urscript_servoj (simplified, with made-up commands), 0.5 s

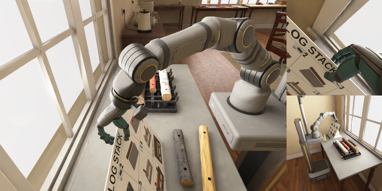R joints -26 46 12 52 -24 63 39, 564 288 1035, -24 -1 -97, 97 1 -24, 27, tips 13 19 104, 18 59 105, 4 59 105. Torso joints 575. Base. Camera 488 584 1373, 2 -83 -56, -100 -2 -1
servoj([-0.4471, 0.8103, 0.2140, 0.9141, -0.4163, 1.1057, 0.6870])
rq_move(169)
set_thumb([0.013, 0.019, 0.104])
set_index([0.018, 0.059, 0.105])
set_middle([0.004, 0.059, 0.105])
set_torso([0.575])
set_base([0.000, 0.000, 0.0000])

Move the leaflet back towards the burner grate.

rq_move(213)
set_thumb([0.013, 0.024, 0.104])
set_index([0.018, 0.050, 0.105])
set_middle([0.004, 0.050, 0.105])
